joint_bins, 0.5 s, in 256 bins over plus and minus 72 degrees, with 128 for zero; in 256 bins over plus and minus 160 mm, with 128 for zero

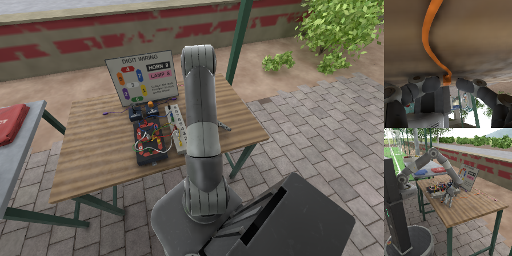R joints 36 49 -4 97 -39 92 58, 315 -295 810, -67 23 -71, -42 -90 11, 25, tips 0 -25 158, 30 125 157, 0 23 160, -30 125 157. Torso joints 699. Base. Head -41 53. Camera -4 109 1560, 46 -39 -80, -65 -76 0

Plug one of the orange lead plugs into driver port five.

128 128 128 128 128 128 128 23 128 132 127 128 128 128 128 121 128 128 128 128 128 128 128 128 128 128
